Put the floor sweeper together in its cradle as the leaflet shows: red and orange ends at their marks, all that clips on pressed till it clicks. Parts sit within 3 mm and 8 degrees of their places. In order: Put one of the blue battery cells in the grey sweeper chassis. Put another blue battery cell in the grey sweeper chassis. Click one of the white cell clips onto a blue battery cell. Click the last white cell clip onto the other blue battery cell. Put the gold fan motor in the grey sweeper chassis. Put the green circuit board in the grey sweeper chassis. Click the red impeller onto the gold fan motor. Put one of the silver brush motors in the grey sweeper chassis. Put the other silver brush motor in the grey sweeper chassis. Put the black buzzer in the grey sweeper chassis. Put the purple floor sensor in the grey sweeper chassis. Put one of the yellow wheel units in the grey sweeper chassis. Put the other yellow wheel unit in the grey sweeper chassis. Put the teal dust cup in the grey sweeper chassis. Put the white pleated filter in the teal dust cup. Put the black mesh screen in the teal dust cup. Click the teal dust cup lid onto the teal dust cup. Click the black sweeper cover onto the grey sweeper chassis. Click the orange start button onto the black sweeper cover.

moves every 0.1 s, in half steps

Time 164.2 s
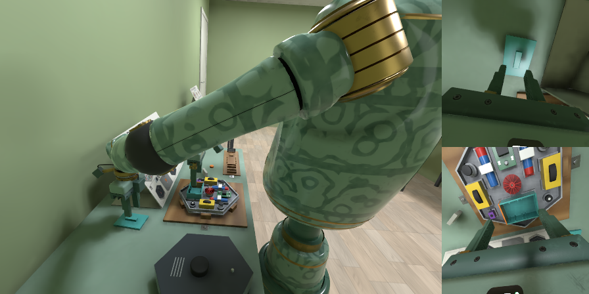C522 R484604421501600500486500401088e531532472 L434617381502600500516500599036e475534329

R512490607500568500500 L491512504
R513498608500572500500
R512500607500572500500
R511500608498570501500
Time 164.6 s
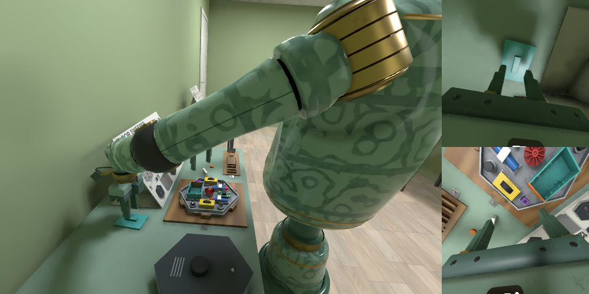C522 R486603444501600500437500422088e541529486 L433619381501600500512500599036e475535331

R513506608498568501500
R512516599500564500500
R507538565500542500500
R502558529500520500500
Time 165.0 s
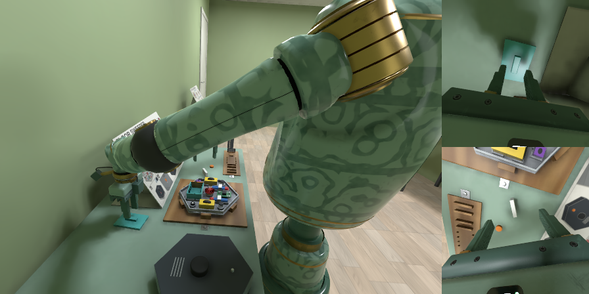C522 R488607464500600499410500456088e550528492 L433619381501600500512500599036e475535331

R501554509
R500536500
R501518497
R502506499
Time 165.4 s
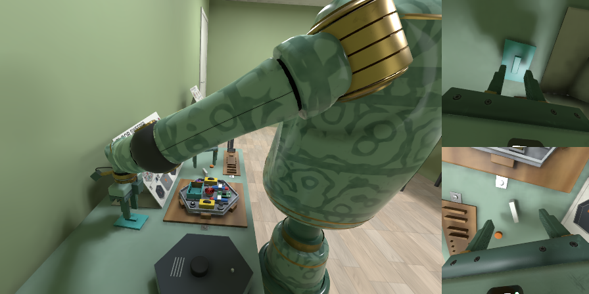C522 R488616465500600499409500459088e550533490 L433619381501600500512500599036e475535331

hold
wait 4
L501500497
hold
hold
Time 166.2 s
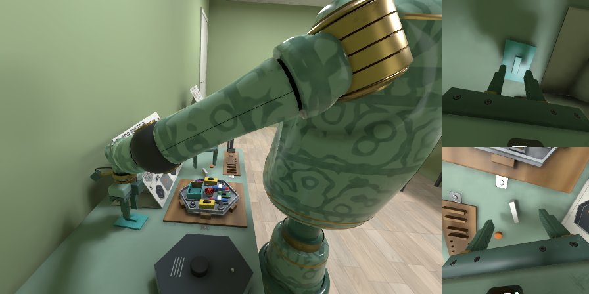C522 R488616465500600499409500459088e550533490 L433619381501600500512500599036e475535330

hold
R503514498501500502460
R505528497503500501460 L501498502
R503530498502500499460
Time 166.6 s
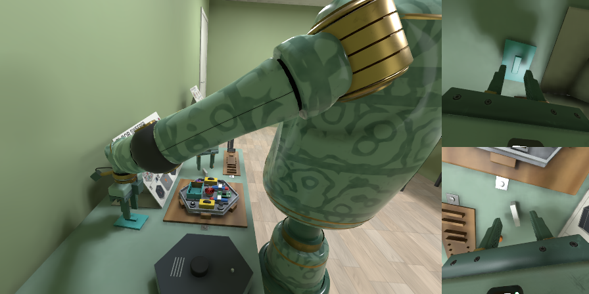C522 R489620465500600500409500459046e550534489 L433619381501600500512500599036e475535330

R502524499500500500478
R502514499
hold
hold
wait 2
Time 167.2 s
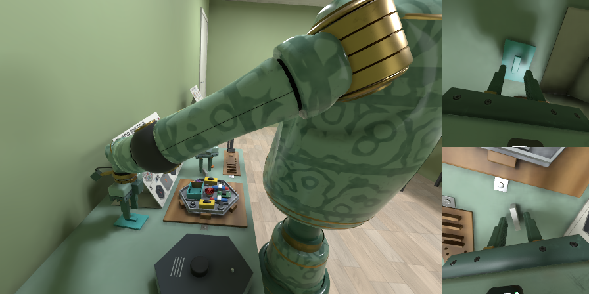C522 R489622465500600500409500459032e550536487 L433619381501600500512500599036e475535331

R500500500501500502468
hold
R502498499500500500500
hold
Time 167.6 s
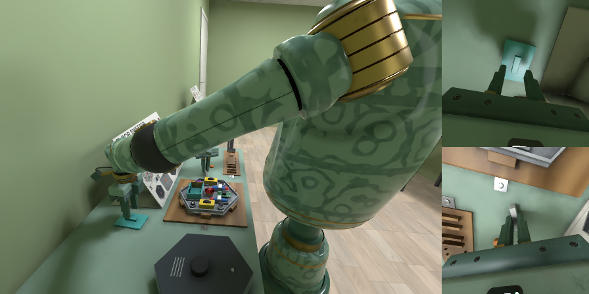C522 R489622465500600500409500459009e550536487 L433619381501600500512500599036e475535331

hold
R501500502
hold
hold
R499488498
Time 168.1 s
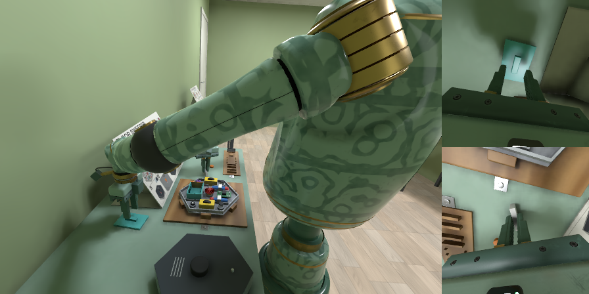C522 R489622465500600500409500459009e550536487 L433619381501600500512500599036e475535331

R501468497
R500446488500492500500
R498430471500478500500
R493430442500458500500
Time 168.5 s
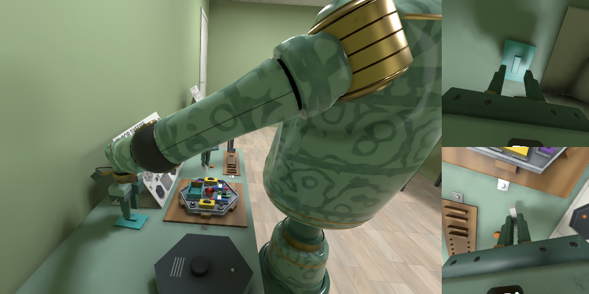C522 R488612462499600500412499452009e550531491 L433619381501600500512500599036e475535331

R490444411499436498500e460480486
R487466389501420497500
R487484382502412499500
R489498388500418500500
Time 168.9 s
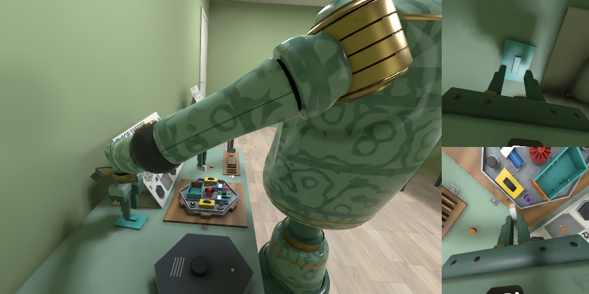C522 R486604440500600500452500412009e540530484 L433619381501600500512500599036e475535330

R489504402500430500500
R491508424500444500500
R496510450500462500500
R499510472498480501500
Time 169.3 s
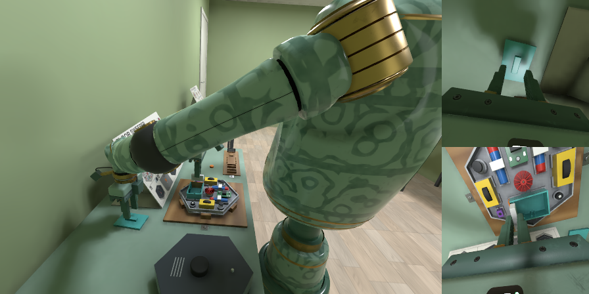C522 R484606424500600500493500400009e533533474 L433619381501600500512500599036e475535331

R498504489498492501500
hold
hold
hold
R504506502502500499500
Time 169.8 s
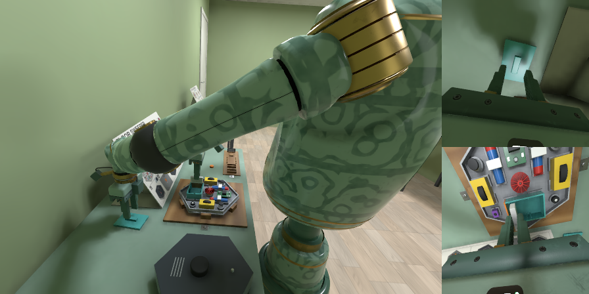C522 R483606422500600499496499400009e532533473 L433619381501600500512500599036e475535330

R502512503
R501510502501500497500
R498504501
hold
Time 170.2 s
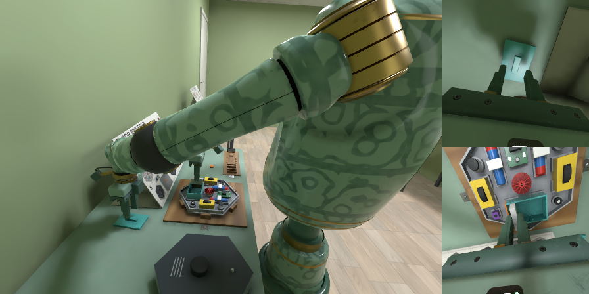C522 R484608423502600499496499400009e532534472 L433619381501600500512500599036e475535330

R499500498
R502502499
R503504501
R503508501
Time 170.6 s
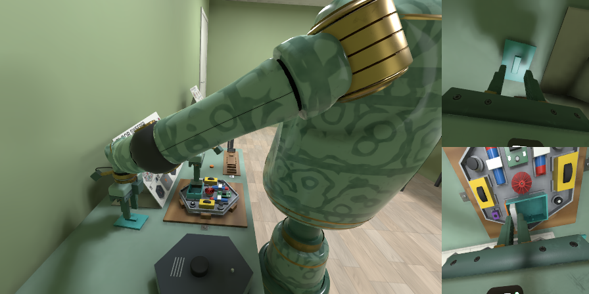C522 R483609423501600499497499400009e532534472 L433619381501600500512500599036e475535330

R502512499
R502510499
hold
hold
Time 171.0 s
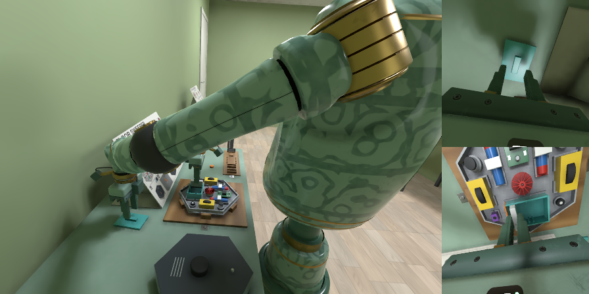C522 R484611423501600499496499400009e533535471 L433619381501600500512500599036e475535330

R500498500
hold
hold
hold
R499498498
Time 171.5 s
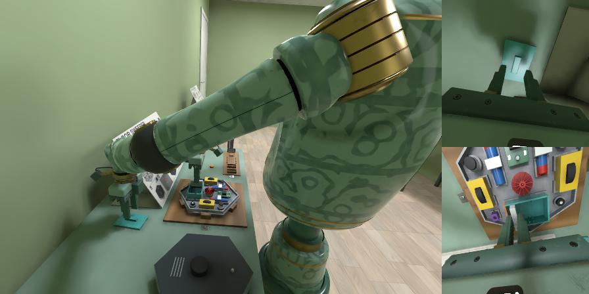C522 R483611423502600499496499400009e532535471 L433619381501600500512500599036e475535330

hold
hold
hold
R502504499
R502512499
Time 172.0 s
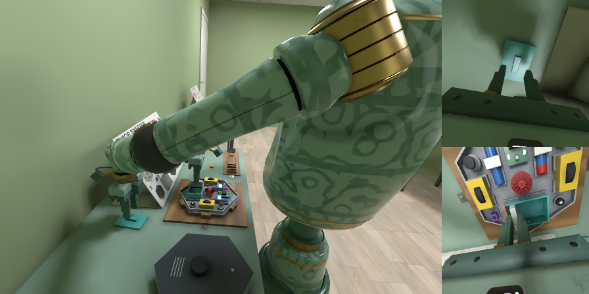C522 R483611422502600499496499400009e532535471 L433619381501600500512500599036e475535330

R500512500
R501508502
R501504502
hold
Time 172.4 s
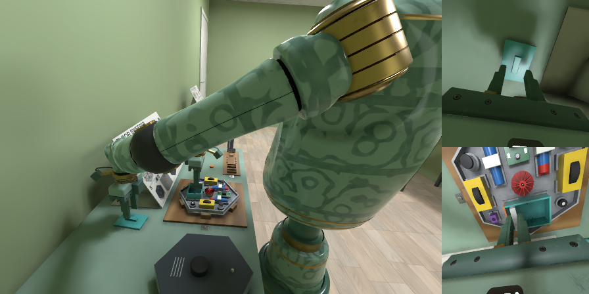C522 R483613423501600499497500400009e533536470 L433619381501600500512500599036e475535330

R502500499
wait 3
R500500500500500500510
R500500500500500500505
hold
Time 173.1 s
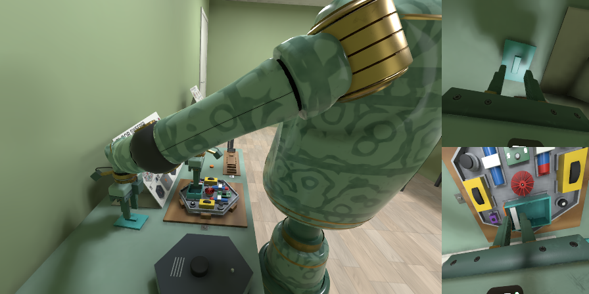C522 R483613423502600499496499400014e533536470 L433619381501600500512500599036e475535330

R503496501
R507484510
R509474525
R518478553
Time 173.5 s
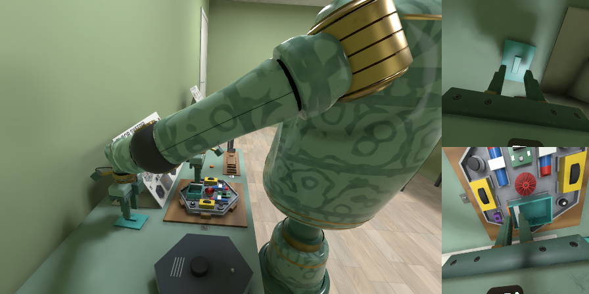C522 R484611424501600499496499400014e534535473 L433619381501600500512500599036e475535330

R527488582
R535498601
R542502611
R544504615
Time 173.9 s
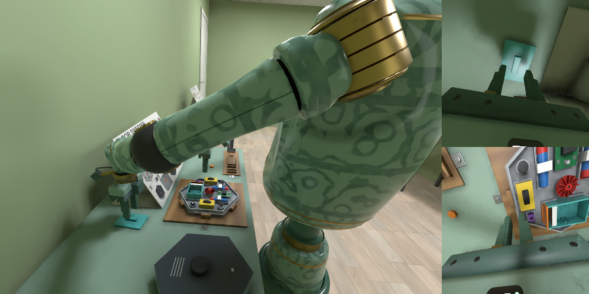C522 R490609443501600499497499400014e546532487 L433619381501600500512500599036e475535330

R542506616 L500500500
R540506617
R542506616
R540506617
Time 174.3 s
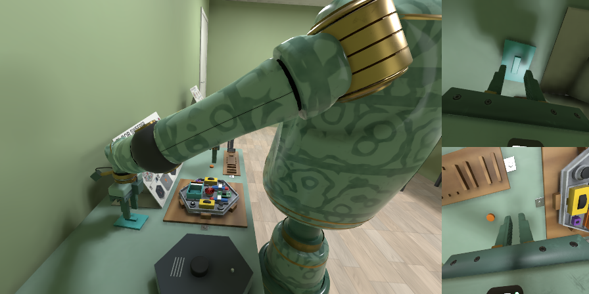C522 R500610471501600499497499400014e561528498 L433619381501600500512500599036e475535331

R542506616
R542506616503500501500
R542506616
R541506614
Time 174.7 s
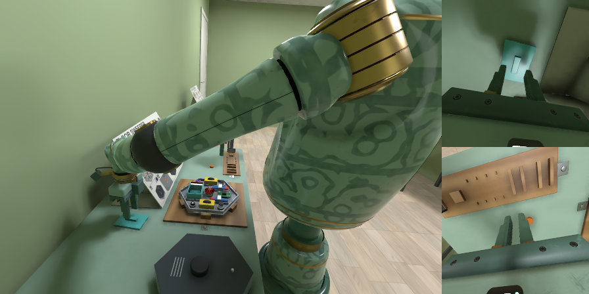C522 R509612496501600500497500400014e572524504 L433619381501600500512500599036e475535331

R540504617
R540504617
R543506613e513488506
R537504600
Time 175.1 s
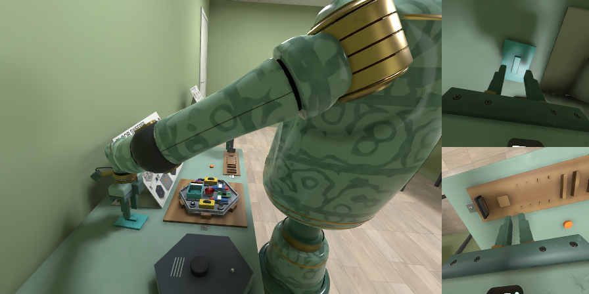C522 R518613521501600499496499400014e577522505 L433619381501600500512500599036e475535331

R530502586
R523502561
R516502540
R508500519
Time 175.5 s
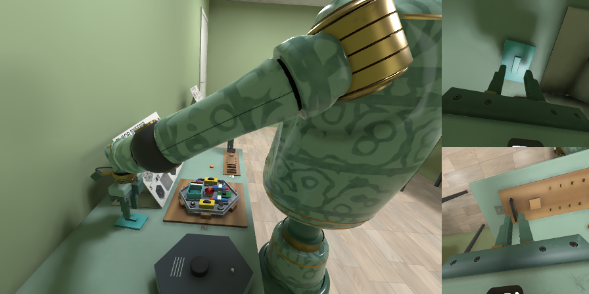C522 R523614536501600499497499400014e576522505 L433619381501600500512500599036e475535331

hold
R500498500
hold
hold
hold
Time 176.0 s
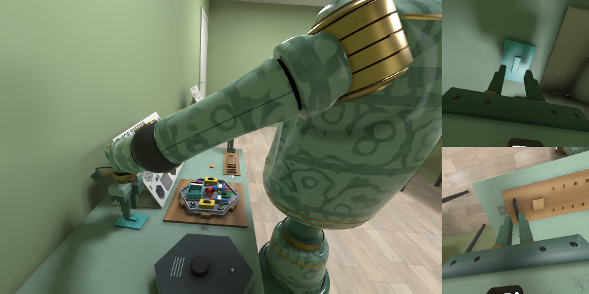C522 R523614536501600500497500400014e576522505 L433619381501600500512500599036e475535331

R502516496499498498513
R503532493 L500498500
R503534493
R503528498
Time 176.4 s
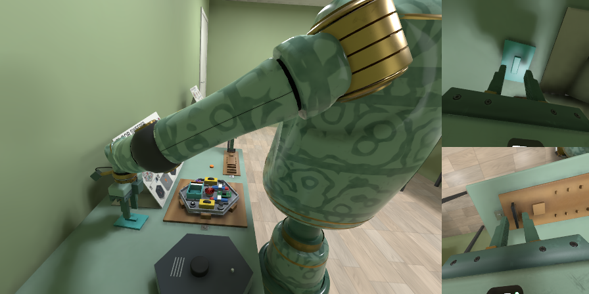C522 R524620536502600499497499400027e574526503 L433619381501600500512500599036e475535331

R502516499
hold
hold
R500500500
R498502501498502501500
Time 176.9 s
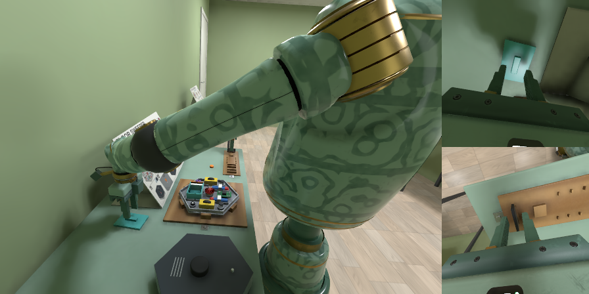C522 R524622536502600499497499400027e573527502 L433619381501600500512500599036e475535331

R498502501
hold
hold
R502500499500500500473
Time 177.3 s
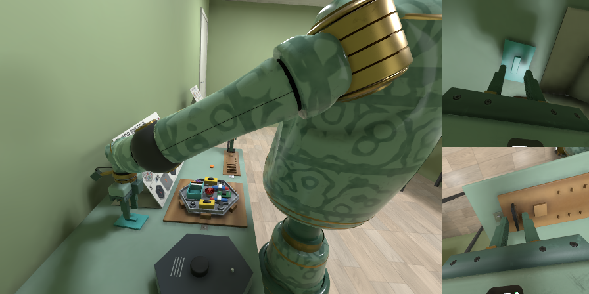C522 R523622536501600498497498400026e572528502 L433619381501600500512500599036e475535331

hold
hold
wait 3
R500496500
R500478500
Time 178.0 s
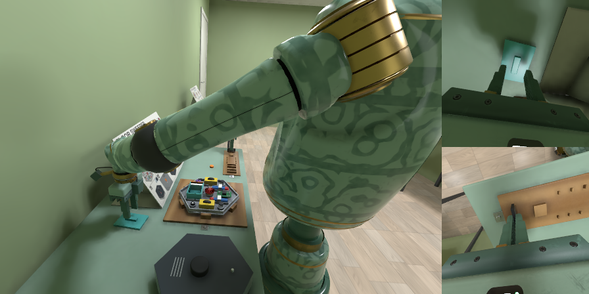C522 R524621536501600498496498400004e573527502 L433619381501600500512500599036e475535331

R499456496
R493436478
R487426454
R476438423
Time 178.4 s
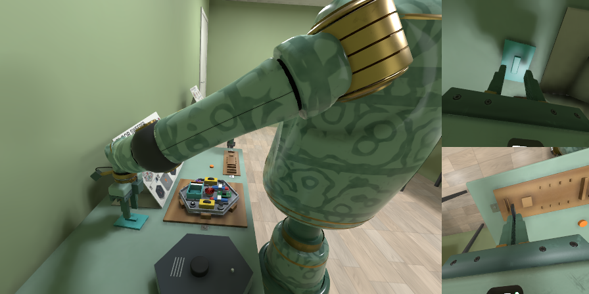C522 R521608529501600499496500400004e580520506 L433619381501600500512500599036e475535331

R466458396
R460476383
R459490379e475502498
R460496376
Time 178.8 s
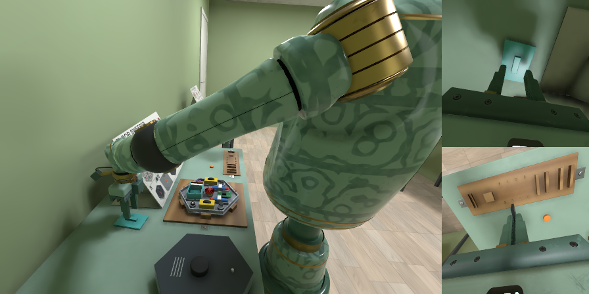C522 R513603504501600499496499400004e579518507 L433619381501600500512500599036e475535331

R460498376
R460500376
R458500377
R459500379
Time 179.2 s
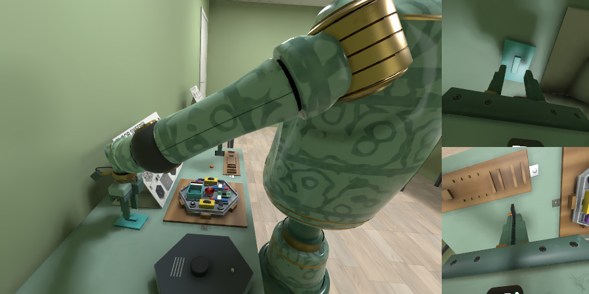C522 R504603478502600499496499400004e568522503 L433619381501600500512500599036e475535331

R459500379
R460498376
R462498379
R460498380
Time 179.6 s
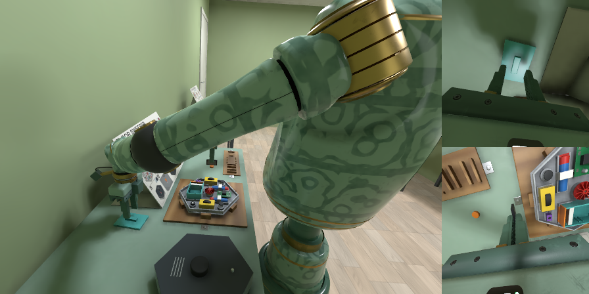C522 R495603451502600499496499400004e552528494 L433619381501600500512500599036e475535331

R460500380
R462502379
R461502382
R466504396
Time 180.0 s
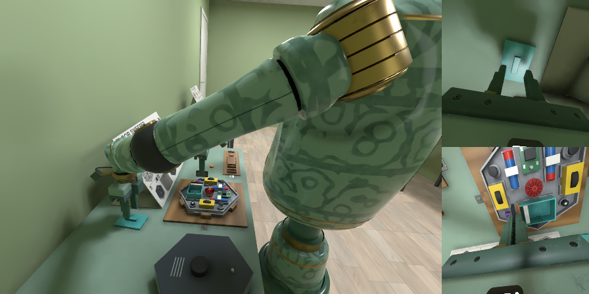C522 R487604426502600499497499400004e536532479 L433619381501600500512500599036e475535331

R472508413
R481514438
R489516462
R496510483
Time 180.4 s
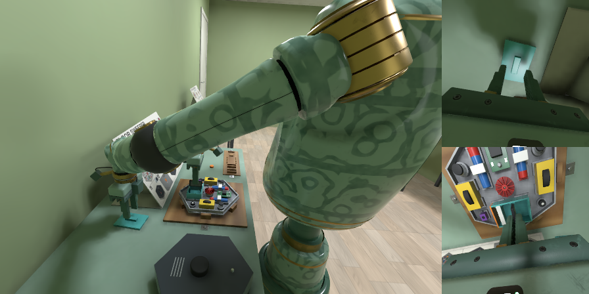C522 R483607414502600499496499400004e529534467 L433619381501600500512500599036e475535331

R499504496
hold
hold
R502506506501498502500 L499516498498502501500
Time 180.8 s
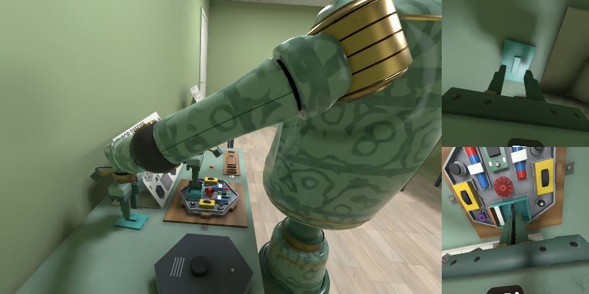C522 R483607414501600499497499400004e529535466 L433619381501600500512500599036e475535331

R503510508504498502500 L497534499
R502508506 L499536503
R498502501 L501526502
R497500499 L500514500
